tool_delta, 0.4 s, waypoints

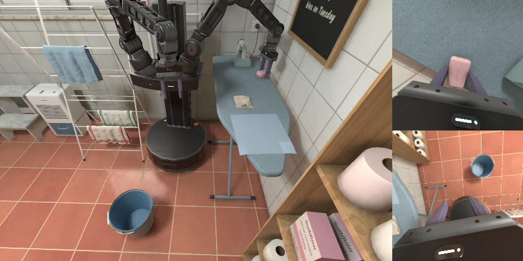R -112 461 708, 2 99 -11, -99 0 -11, 60. L 447 553 1113, 0 100 0, -30 0 95, 53. Camera 1467, 0 70 71, 100 1 0

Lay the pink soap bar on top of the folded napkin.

R500500500 L506495469500500500496
